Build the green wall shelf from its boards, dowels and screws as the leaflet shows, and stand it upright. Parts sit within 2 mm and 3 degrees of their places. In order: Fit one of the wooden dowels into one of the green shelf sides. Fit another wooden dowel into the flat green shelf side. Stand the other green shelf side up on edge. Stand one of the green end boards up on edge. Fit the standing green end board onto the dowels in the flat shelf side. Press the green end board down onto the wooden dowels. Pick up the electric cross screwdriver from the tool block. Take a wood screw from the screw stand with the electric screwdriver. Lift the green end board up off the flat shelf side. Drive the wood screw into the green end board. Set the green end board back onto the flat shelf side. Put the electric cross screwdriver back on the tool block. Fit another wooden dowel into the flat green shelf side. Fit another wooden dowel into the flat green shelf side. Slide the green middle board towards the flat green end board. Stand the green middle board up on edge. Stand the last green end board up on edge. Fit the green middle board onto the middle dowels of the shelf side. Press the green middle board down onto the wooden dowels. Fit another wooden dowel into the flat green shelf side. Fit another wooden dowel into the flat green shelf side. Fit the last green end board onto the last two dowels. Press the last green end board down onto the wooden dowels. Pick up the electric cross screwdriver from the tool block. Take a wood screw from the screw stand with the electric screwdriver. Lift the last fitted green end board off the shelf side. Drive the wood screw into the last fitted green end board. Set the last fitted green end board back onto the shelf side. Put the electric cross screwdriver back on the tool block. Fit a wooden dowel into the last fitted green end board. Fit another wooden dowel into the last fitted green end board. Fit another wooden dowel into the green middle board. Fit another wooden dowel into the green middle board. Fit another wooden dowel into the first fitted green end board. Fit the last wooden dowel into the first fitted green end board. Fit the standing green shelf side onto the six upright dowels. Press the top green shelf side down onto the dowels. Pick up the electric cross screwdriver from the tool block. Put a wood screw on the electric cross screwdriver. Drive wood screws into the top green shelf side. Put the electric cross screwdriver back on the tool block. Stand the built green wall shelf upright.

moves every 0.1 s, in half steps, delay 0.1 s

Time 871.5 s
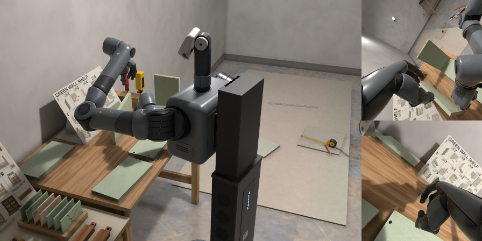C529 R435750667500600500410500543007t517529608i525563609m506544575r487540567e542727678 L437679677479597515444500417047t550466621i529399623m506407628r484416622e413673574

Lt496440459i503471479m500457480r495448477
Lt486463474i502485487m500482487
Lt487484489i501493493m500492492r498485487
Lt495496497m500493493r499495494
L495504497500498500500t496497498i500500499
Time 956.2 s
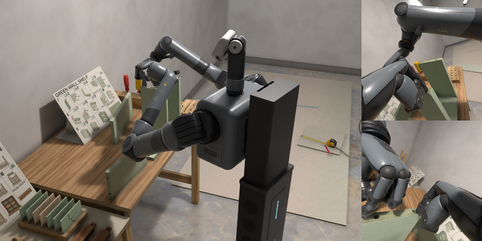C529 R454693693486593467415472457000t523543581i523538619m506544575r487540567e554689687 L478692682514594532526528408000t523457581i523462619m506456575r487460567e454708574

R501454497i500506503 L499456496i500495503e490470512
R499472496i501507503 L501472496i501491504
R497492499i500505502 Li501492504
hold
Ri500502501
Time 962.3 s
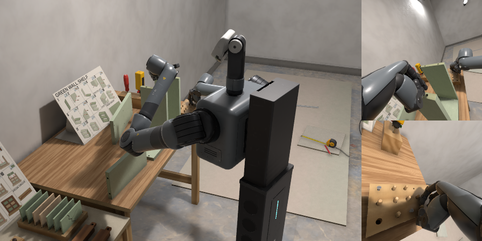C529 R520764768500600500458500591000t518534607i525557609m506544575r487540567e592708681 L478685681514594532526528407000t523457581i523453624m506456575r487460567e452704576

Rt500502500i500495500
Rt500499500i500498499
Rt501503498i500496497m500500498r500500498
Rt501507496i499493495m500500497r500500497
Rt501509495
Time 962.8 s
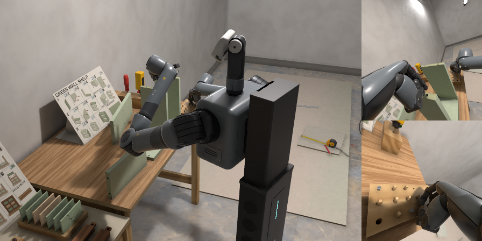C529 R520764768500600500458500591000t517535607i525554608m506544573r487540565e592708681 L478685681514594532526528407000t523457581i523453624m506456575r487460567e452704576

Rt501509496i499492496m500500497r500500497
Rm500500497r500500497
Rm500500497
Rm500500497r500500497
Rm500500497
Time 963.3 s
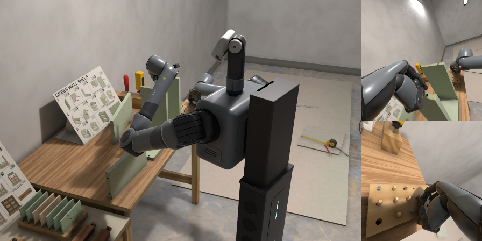C529 R520764768500600500458500591000t516536607i525554609m506544569r487540561e592708681 L478685681514594532526528407000t523457581i523453624m506456575r487460567e452704576

hold
Rm500500497r500501497
hold
hold
Rt503508496m500501498r500501499
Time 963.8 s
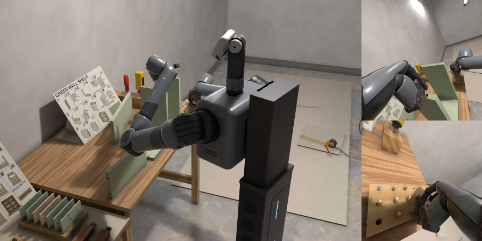C529 R520764768500600500458500591000t516536607i525554609m506544565r487541557e592708681 L478685681514594532526528407000t523457581i523453624m506456575r487460567e452704576

hold
hold
hold
hold
hold
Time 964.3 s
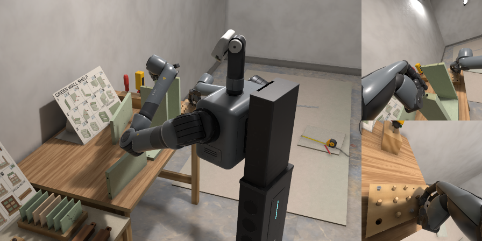C529 R520764768500600500458500591000t517536607i525554609m506545564r487542557e592708681 L478685681514594532526528407000t523457581i523453624m506456575r487460567e452704576

R499490498t502510495i499490494r500501500e506490504 L486502484498498501500
R499482498t503512494i499488492 L471504466496496501500
R500476500t503513494 L453506447494492500500
R500474500t504514494i499487492 L441508432490490502500
R500468500 L433510427488490502500
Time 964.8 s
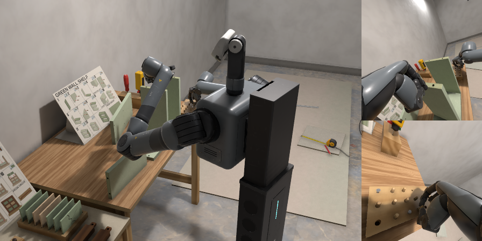C529 R520760768500600500458500591000t516536607i525554609m506545564r486543557e594706682 L468687671512595529530524408000t523457581i523453624m506456575r487460567e449706568

R499460498 L430510425488490502500
R499448498 L430510424488490502500
R500436500498498501500 L431510421488490502500
R500416500 L428510420488490502500
R499402498500498500500 L429510422488490502500
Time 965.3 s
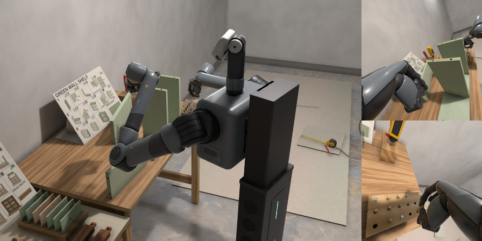C529 R519744768500600500457500590000t517536607i525554609m506545564r486543557e596700684 L448690650507598520539516409000t523457581i523453624m506456575r487460567e444708552

R502394499500496500500 L429510422488490502500
R502390499 L431510421488490502500
R499390498500496500500 L430510424488490502500
R498392494e495454517 L430510424488490502500
R495398491500496500500 L430510424488490502500
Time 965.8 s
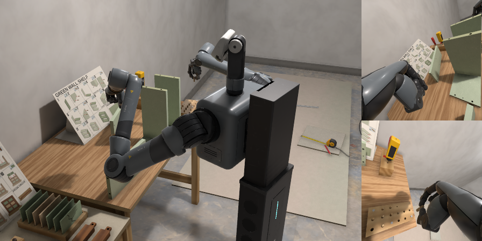C529 R519715768500600500454500589000t517536607i525554609m506545564r486543557e597690688 L429693630503599511547508412000t523457581i523453624m506456575r487460567e443708536

R490404484500494500500 L430510424488488502500
R484414474498494501500 L433510427488490502500
R479424465497494499500 L439508433490492502500
R472434457499492498500 L451506448492492503500
R466442448500490500500 L465504462494494502500
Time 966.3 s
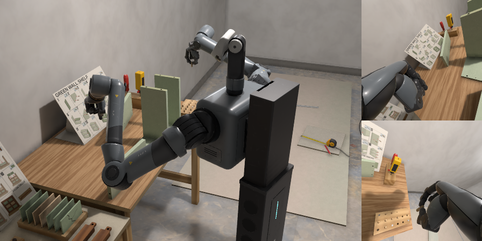C529 R514693760500600500449500586000t517536607i525554609m506545564r486543557e593682691 L411695612501600502554501416000t523457581i523453624m506456575r487460567e443706524

R458452439500490500500 L482502479
R454460432500488500500
R449468423500486500500 L500500500498500501500
R444476416498486501500
R442480411498486501500e472498504
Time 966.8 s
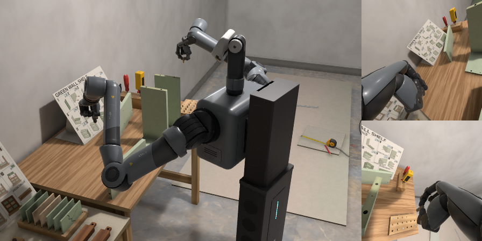C529 R501683741500600500439500579000t517536607i525554609m506545564r486543557e588681692 L409696609500600500555500417000t523457581i523453624m506456575r487460567e443705523

R442480411500486500500e470492505
R441480409500486500500e461496504
R441480409498486501500
R439480409498486501500
R440480411499486498500
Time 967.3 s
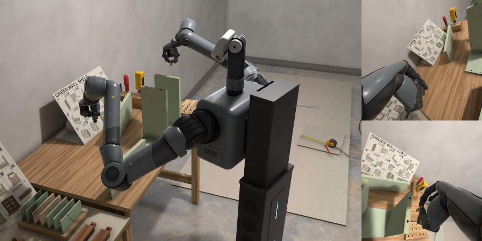C529 R484677717500600500429500571000t517536607i525554609m506545564r486543557e577680693 L409696609500600500555500417000t523457581i523453624m506456575r487460567e443705523

R440480411500486500500
R441480409498486501500
R441480409498484501500
R441480409500484500500
R441480409500486500500
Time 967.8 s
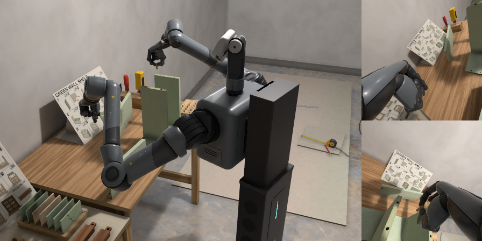C529 R467672692500600500420500560000t517536607i525554609m506545564r486543557e559677691 L409696609500600500555500417000t523457581i523453624m506456575r487460567e443705523

R440480411500486500500
R441482413500486500500
R443486414499486503500e440478475
R447496419499484503500e453486477
R454506427500482500500
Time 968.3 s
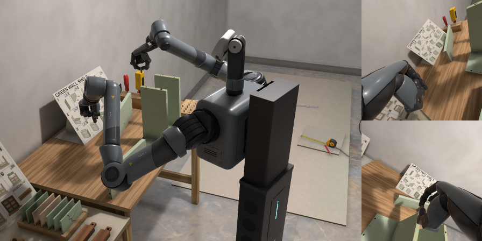C529 R451668669500600500413500549000t517536607i525554609m506545564r486543557e542672685 L408696609500600500555500417000t523457581i523453624m506456575r487460567e443705523

R460520438500482500500
R464532447499482503500
R472548457498480501500
R477560466500480500500
R484572474500478500500
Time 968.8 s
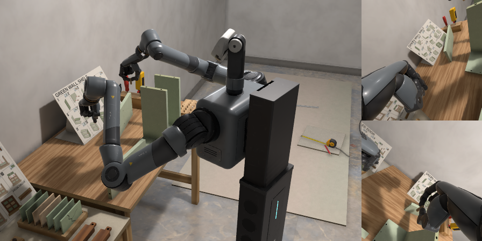C529 R442678656501600500406501533000t517536607i525554609m506545564r486543557e536676681 L409696609500600500555500417000t523457581i523453624m506456575r487460567e443705523

R489584483500476500500
R495596491500476500500
R497604499498476501500
R501610502498474501500
R501612502501474502500e536548506
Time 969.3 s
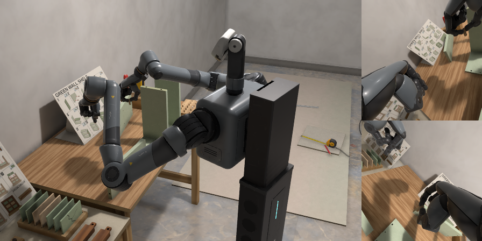C529 R440704653501600500401501510000t517536607i525554609m506545564r486543557e543690681 L409696609500600500555500417000t523457581i523453624m506456575r487460567e443705523

R500610500501476502500
R500610500500476500500 L500500500
R501610502500474500500
R501610502500474500500
R500610500500476500500
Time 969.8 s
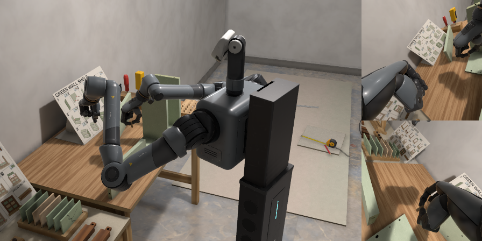C529 R440734653500600500401500486000t517536607i525554609m506545564r486543557e550702680 L409696609500600500555500417000t523457581i523453624m506456575r487460567e443705523

R500608500498476501500
R502598499498478501500
R503582501500482500500
R501564502500488500500
R500546500
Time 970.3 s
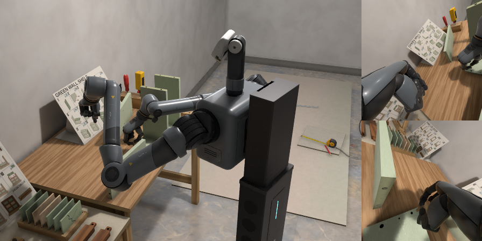C529 R440758653500600500405500469000t517536607i525554609m506545564r486543557e551708676 L409696609500600500555500417000t523457581i523453624m506456575r487460567e443705523

R500524500t505513493i499486491
hold
hold
hold
hold
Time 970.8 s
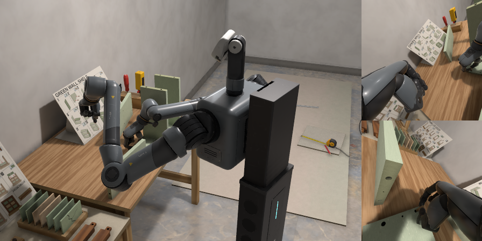C529 R440762653500600500405500468000t517536608i525554610m506545564r486543557e551709676 L409696609500600500555500417000t523457581i523453624m506456575r487460567e443705523

R500508500t505514492i499486490
R500514500t505515492
R500514500i499485489
R500512500
R499512498
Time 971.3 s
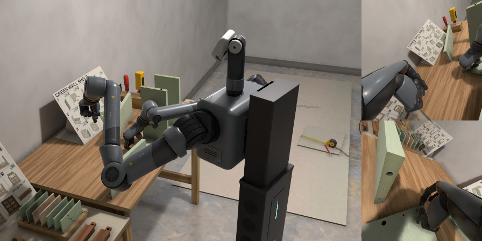C529 R440764653500600500405500469000t518536608i525554610m506545564r486543557e551710675 L409696609500600500555500417000t523457581i523453624m506456575r487460567e443705523

R499512498
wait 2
R500508500
hold
Rt503512494i499489493
R500504500t501504498i500496498
R500500500t500499500i500501500
R501500502t500499500
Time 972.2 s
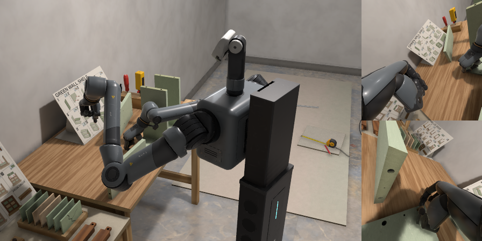C529 R440765653500600500405500469000t517535607i524553609m506545564r486543557e551711675 L409696609500600500555500417000t523457581i523453624m506456575r487460567e443705523

R501496502t500498500i500503500
R500482500t500498500i500503500
R497468497t501494500i501507500m500500502r500499501
R488476490t500495500i501507500m500499505r500499505
R482494485t500498500m500498507r500497507
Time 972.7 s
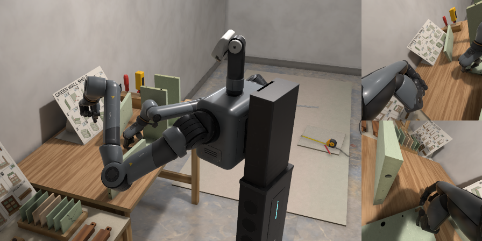C529 R439761653500600500405500469005t518530608i525559609m506545564r486543557e550709675 L409696609500600500555500417000t523457581i523453624m506456575r487460567e443705523

R486510490m500499508r500498507
R494518496m500500506r500499505
R500524500r500500503e499500496
R503530501m500500502
R503534501r500500501
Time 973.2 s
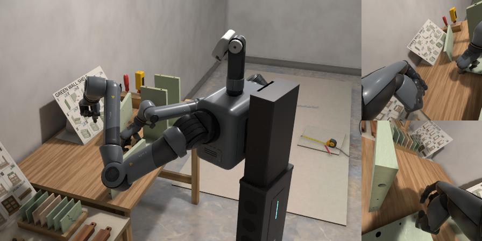C529 R437763651500600500405500468007t517530606i525563609m506544574r487540566e547709674 L409695609500600500555500417000t523457581i523453624m506456575r487460567e443705523

R500538500t500499503m500500501
R500534500
hold
R500530500499498498500 L494504500
Rt500498505
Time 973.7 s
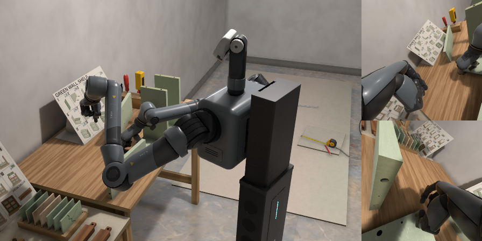C529 R437764651500600500405500469006t517530605i525563609m506544575r487540567e547709673 L410695609500600500555500417000t523457581i523453624m506456575r487460567e443705523

hold
R500526500t500498506
R500508500
R500482500t500498506
R500444500t500498505
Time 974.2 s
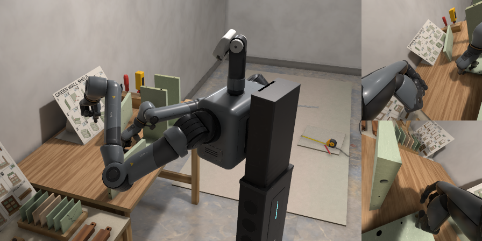C529 R437763651501600500405501468007t517530608i525563609m506544575r487540567e547709674 L409696609500600500555500417000t523457581i523453624m506456575r487460567e443705522

R501408502501502502500t500499501 L501498502
R504390499501504502500t500501497
R502386499
R499388498t500501497
R500390500499502498500
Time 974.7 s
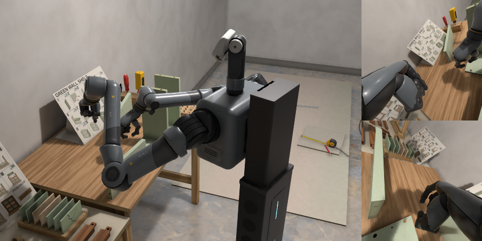C529 R437738651500600501405500469008t517529608i525563609m506544575r487540567e546700679 L409696609500600500555500417000t523457581i523453624m506456575r487460567e443705523

R499388498
R500386500500502500500e481446513
R502386499500502500500
R500386500498504501500
R499388498
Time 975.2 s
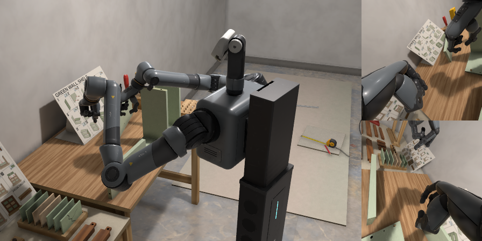C529 R437708651500600500404500471007t517529608i525563609m506544575r487540567e542686682 L409696609500600500555500417000t523457581i523453624m506456575r487460567e443705523

R501392502500502500500
R505400507
R509408514500504500500
R515422524499506498500
R521434533499506498500
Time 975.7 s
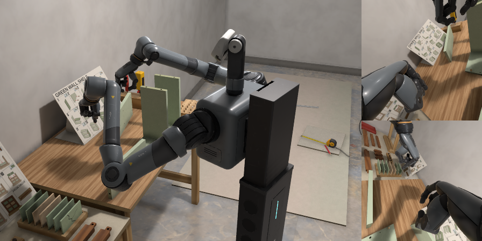C529 R438681653500600500403500474007t517529608i525563609m506544575r487540567e538673683 L409696609500600500555500417000t523457581i523453624m506456575r487460567e443705523

R527450544500506500500
R532462552500508500500
R538476563500508500500
R543490572500508500500
R548506580500510500500e556508526
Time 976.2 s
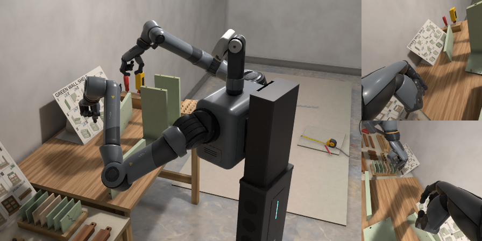C529 R447670667500600500402500481007t517529608i525563609m506544575r487540567e546671687 L409696609500600500555500417000t523457581i523453624m506456575r487460567e443705523

R553514587500512500500e563508526
R557520592500512500500
R557522592500512500500
R556524595499512498500
R556522595501512497500
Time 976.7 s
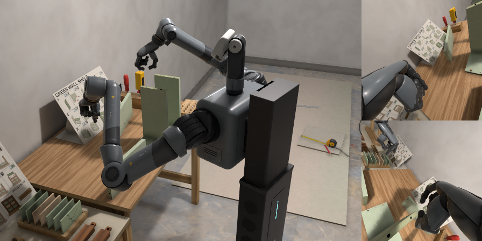C529 R462674691499600500400499492007t517529608i525563609m506544575r487540567e563674692 L409696609500600500555500417000t523457581i523453624m506456575r487460567e443705523

R556522595502512499500
R555522593500510500500
R557522592500510500500
R558522594500512500500
R556522595499512498500
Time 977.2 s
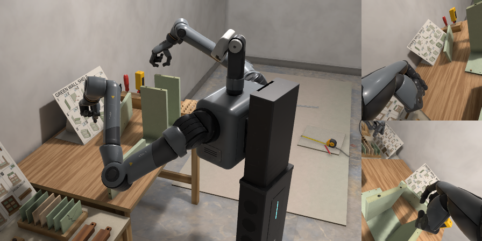C529 R478681716499600500400499502007t517529608i525563609m506544575r487540567e577677693 L409696609500600500555500417000t523457581i523453624m506456575r487460567e443705523

R555522593501512497500
R555520593502512499500
R555522593500512500500e525492499 L500500500
R557524592500512500500
R554524591502512499500
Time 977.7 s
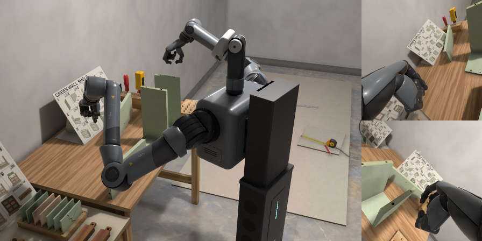C529 R494687741500600499401500514007t517529608i525563609m506544575r487540567e583675693 L409696609500600500555500417000t523457581i523453624m506456575r487460567e443705523

R550530584502514499500
R544536575502514499500
R541548566500516500500
R534556558500516500500
R529566549502518499500
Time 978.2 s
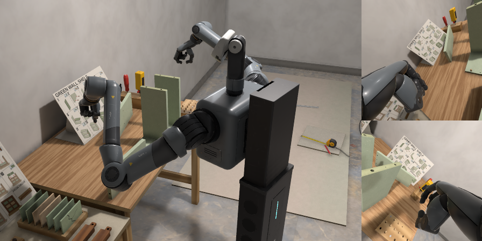C529 R507697762500600499404500527007t517529608i525563609m506544575r487540567e584677693 L409696609500600500555500417000t523457581i523453624m506456575r487460567e443705523

R523574539502518499500
R517584530502520499500
R511592519500522500500
R506602511500524500500
R502606506503524501500
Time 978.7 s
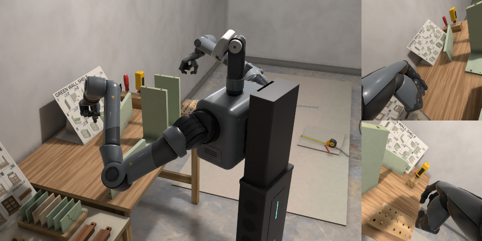C529 R512720770500600499410501544007t517529608i525563609m506544575r487540567e587686691 L409696609500600500555500417000t523457581i523453624m506456575r487460567e443705523

R501610502503522501500e518542485
R500610500500522500500e508538486
R500606500500522500500
R500598500502522499500
R500580500502518499500
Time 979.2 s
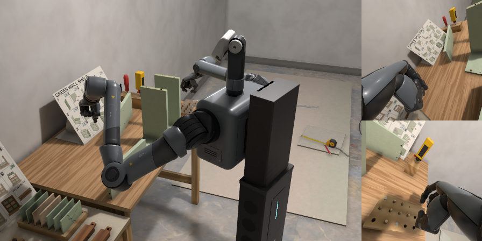C529 R512749771500600499422500562007t517529608i525563609m506544575r487540567e588697687 L409696609500600500555500417000t523457581i523453624m506456575r487460567e443705523

R500554500503512501500
R500528500
R499510498500502500500
hold
R500498500
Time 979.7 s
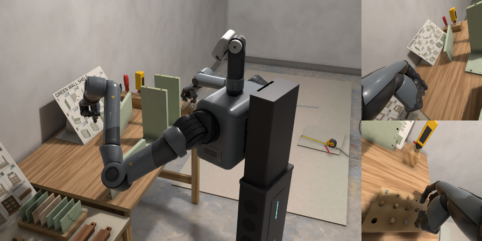C529 R512759771500600500427500568007t517529608i525563609m506544575r487540567e586701686 L409696609500600500555500417000t523457581i523453624m506456575r487460567e443705523

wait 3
R501498502
hold
R500498500
hold
hold
R499510498
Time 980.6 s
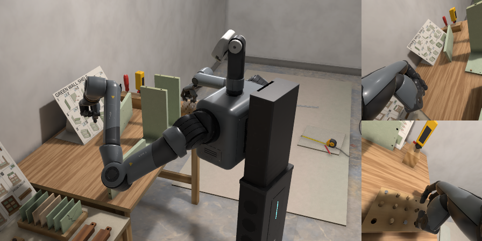C529 R512759771500600500427500568007t517529608i525563609m506544575r487540567e586700686 L409696609500600500555500417000t523457581i523453624m506456575r487460567e443705523

R499522498
R499528498
R500524500
hold
R500502500
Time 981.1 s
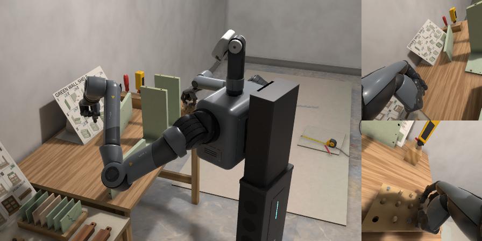C529 R512764771500600500427500568007t517529608i525563609m506544575r487540567e585702685 L409696609500600500555500417000t523457581i523453624m506456575r487460567e443705523

hold
Rt500504500i500495500
hold
Ri500495500
Rt500503500i500495500
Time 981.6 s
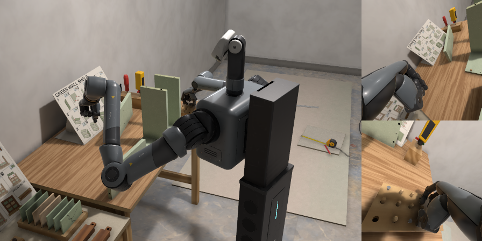C529 R512764771500600500427500568002t517533608i525558609m506544575r487540567e585702685 L409696609500600500555500417000t523457581i523453624m506456575r487460567e443705523

Ri500495500
Rt500503500i500495500
Rt500499500i500499500
Rt501502498i500497498m500500499r500500499
Rt501506497i499494496m500500497r500500497
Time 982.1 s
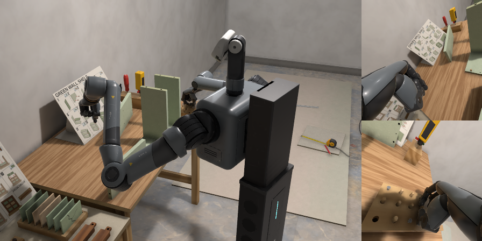C529 R512764771500600500427500568000t517534608i525554609m506544575r487540566e585702685 L409696609500600500555500417000t523457581i523453624m506456575r487460567e443705523

Rt501509496i499492495
Rm500500497r500500497
Rt501509496i499491495m500500497r500500497
Rm500500497
Rt502508497m500500497r500500497
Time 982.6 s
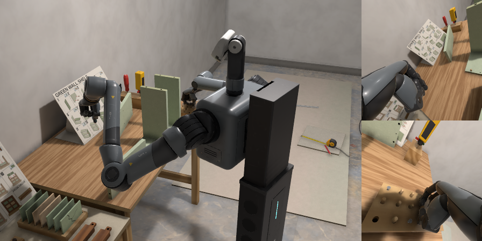C529 R512764771500600500427500568000t516536607i525554609m506544570r487540562e585702685 L409696609500600500555500417000t523457581i523453624m506456575r487460567e443705523

Rm500500497r500500497
hold
Rm500500497r500501497
hold
hold
